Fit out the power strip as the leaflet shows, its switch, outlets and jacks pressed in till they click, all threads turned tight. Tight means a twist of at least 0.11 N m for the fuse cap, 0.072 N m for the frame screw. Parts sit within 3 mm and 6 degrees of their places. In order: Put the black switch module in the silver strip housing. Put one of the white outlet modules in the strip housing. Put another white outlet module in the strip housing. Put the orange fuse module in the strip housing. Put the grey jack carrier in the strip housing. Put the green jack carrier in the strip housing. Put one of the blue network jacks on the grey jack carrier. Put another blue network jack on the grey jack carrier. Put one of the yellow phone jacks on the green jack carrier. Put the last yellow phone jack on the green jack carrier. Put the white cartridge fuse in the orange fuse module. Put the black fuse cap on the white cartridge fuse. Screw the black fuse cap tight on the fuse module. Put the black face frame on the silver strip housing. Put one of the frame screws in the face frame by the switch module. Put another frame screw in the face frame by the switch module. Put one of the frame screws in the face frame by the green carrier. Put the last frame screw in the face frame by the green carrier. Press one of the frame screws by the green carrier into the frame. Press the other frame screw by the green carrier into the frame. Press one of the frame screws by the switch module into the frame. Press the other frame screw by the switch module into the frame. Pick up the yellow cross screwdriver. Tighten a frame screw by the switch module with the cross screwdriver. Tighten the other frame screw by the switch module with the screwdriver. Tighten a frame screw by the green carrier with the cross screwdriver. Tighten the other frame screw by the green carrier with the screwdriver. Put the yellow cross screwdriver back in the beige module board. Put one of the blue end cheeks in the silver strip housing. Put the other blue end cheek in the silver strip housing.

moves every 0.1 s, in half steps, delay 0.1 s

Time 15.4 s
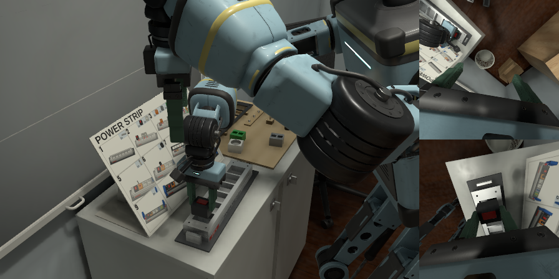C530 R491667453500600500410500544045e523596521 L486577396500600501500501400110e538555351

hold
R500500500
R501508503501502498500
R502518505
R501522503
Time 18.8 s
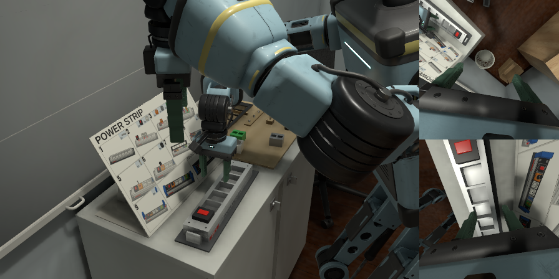C530 R501667487499600500409500541057e528594556 L486577396500600501500501400110e538555351

R532500603501494498503
R532500603e555480584
R532500603500496500500e561478581
R531500602500496500500
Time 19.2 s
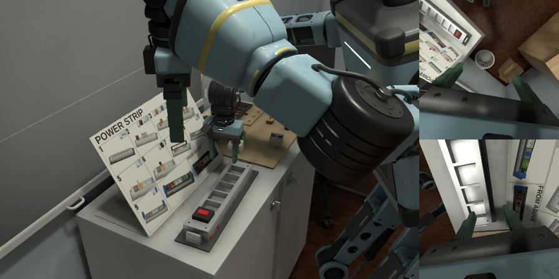C530 R508667509500600500407500538060e539591576 L486577396500600501500501400110e538555351

R531500602501496498500
R531500602501494498500
R530500599500496500503
R529500592500496500500
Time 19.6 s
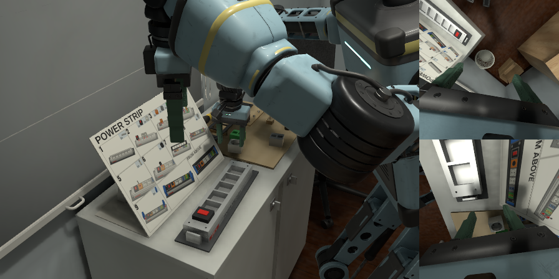C530 R515667532500600500406500534060e555588592 L486577396500600501500501400110e538555351

R522506569
R512514544
R506516521
R501512507
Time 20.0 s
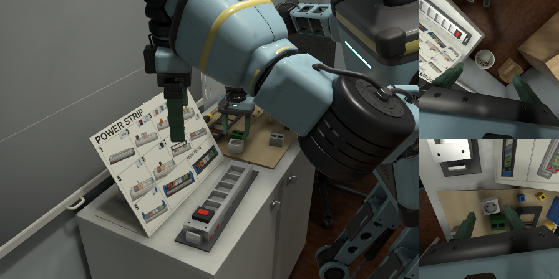C530 R520668547500600499405500532063e568586600 L486577396500600501500501400110e538555351

R499508502
R501504498
R501502498
hold
